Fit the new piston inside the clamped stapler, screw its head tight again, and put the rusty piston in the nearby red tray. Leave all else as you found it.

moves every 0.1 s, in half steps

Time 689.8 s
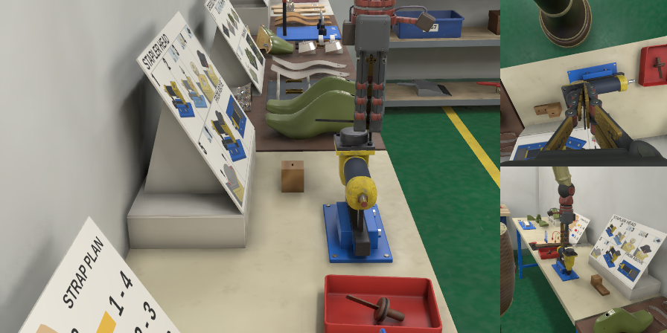C523 R548590512500600501481501402003e597429521

hold
hold
R503498501
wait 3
R503500501
R503504501
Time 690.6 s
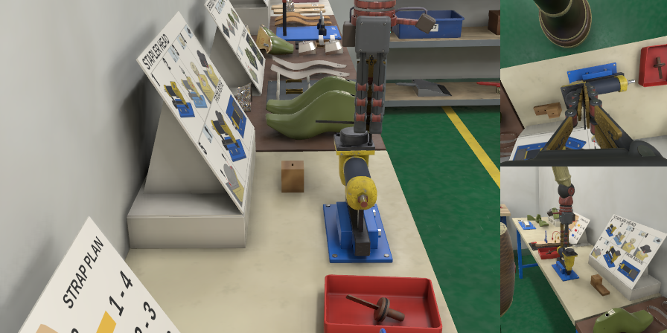C523 R548591512500600501481501402003e597429521

R503504503
hold
hold
hold
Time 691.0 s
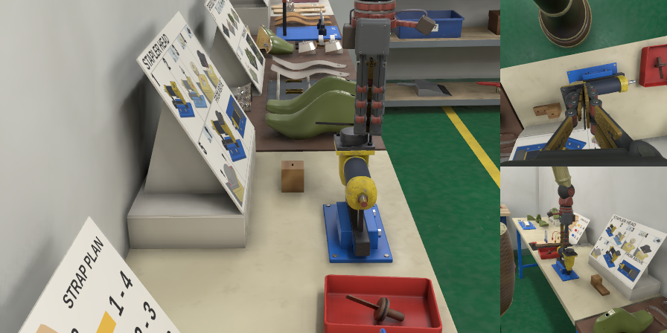C523 R548592512500600500481500402003e596430521

R503496503498548501500
R504496505498590501500
R504496505497590499500
R504496505499562498500
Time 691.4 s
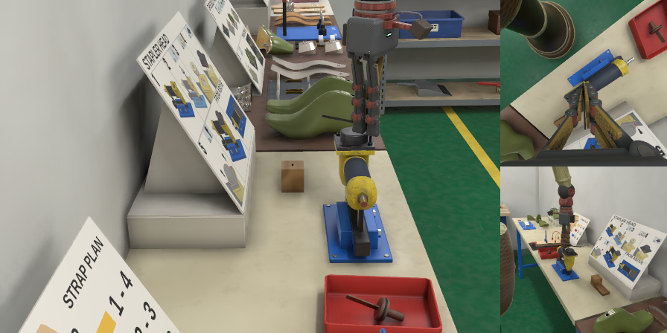C523 R549592513500600500438500422003e597429521

R503496503500544500500
R503496503500542500500
R503496503498540501500
R505496502498540501500
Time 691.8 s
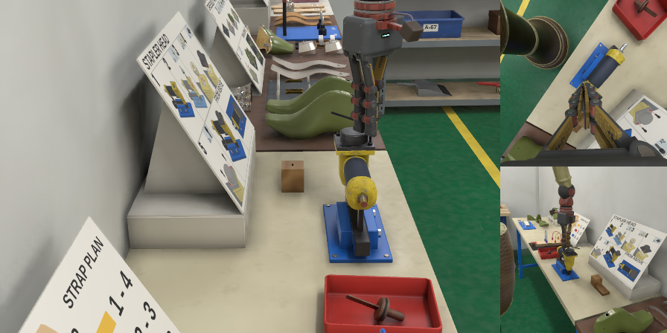C523 R549592513500600500419501442003e596429521

R505496502498540501500
R505496502498540501500
R505496502500532500500
R503496503500522500500
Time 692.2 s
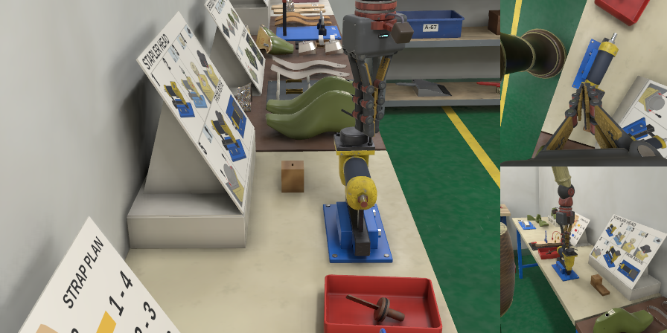C523 R549592513500600501407501463003e597429521

R503496503498516501500
R503496503498514501500
R503496503498514501500
R503496503500514500500
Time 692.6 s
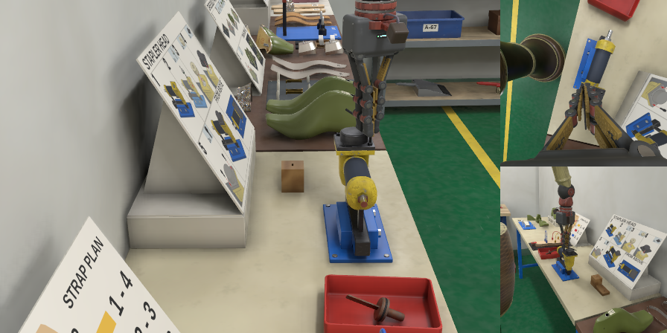C523 R549592513500600500404501471003e597429522

R505496502500516500500
R505496502500516500500
R505496502498516501500
R505496502498514501500
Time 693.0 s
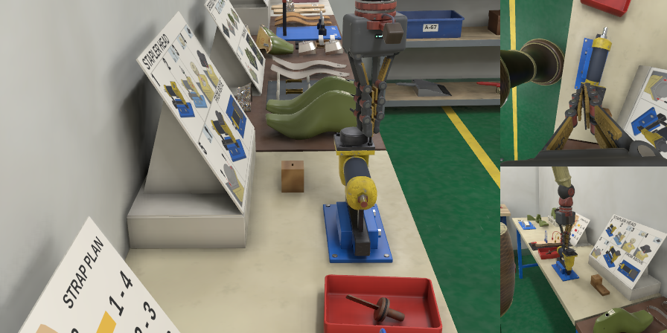C523 R549592513501600500402501480003e597429522

R505496502498514501500
R505496502500516500500
R505496502500516500500
R505496502500516500500
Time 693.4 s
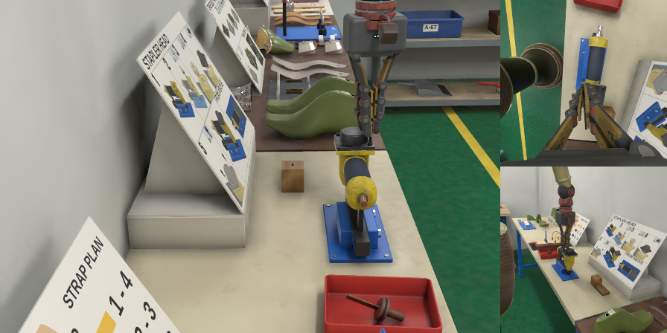C523 R550592513501600500401501489003e597429522

R505496502498516501500
R505496502498516501500
R505496502500514500500
R503496501500498500500
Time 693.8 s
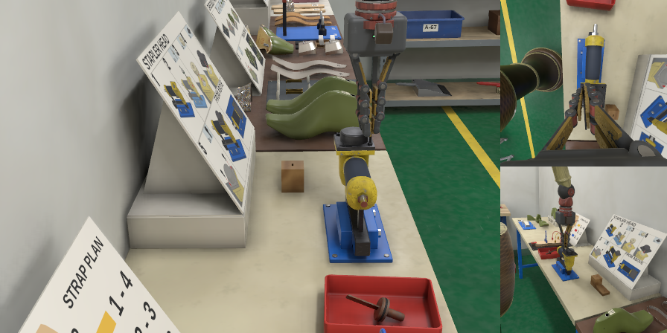C523 R550592513501600500400501497003e597429522

hold
hold
hold
hold
R501496502500490500500
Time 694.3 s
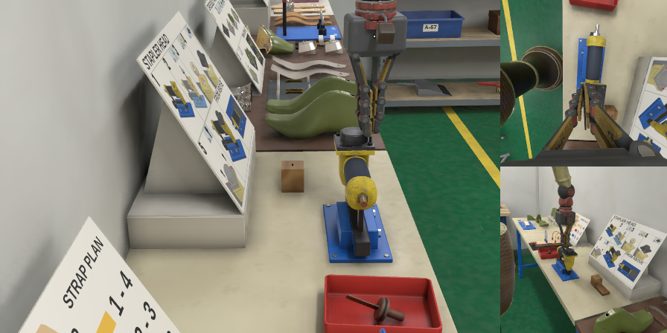C523 R550592513501600500400501494003e597429522

R501496502500480500500
R501490502500482500500
R503486501
hold
